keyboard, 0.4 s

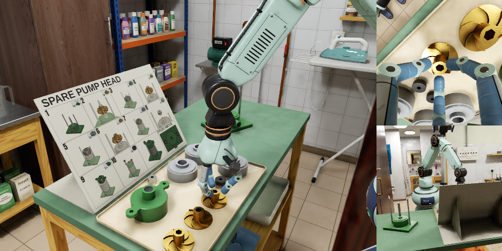R 72 454 614, 1 100 0, -98 1 19, 26, tips 0 -22 145, 18 10 145, -18 10 145. Base. Camera 1296, 0 42 91, 100 -1 0

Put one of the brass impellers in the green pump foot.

> f9 z11
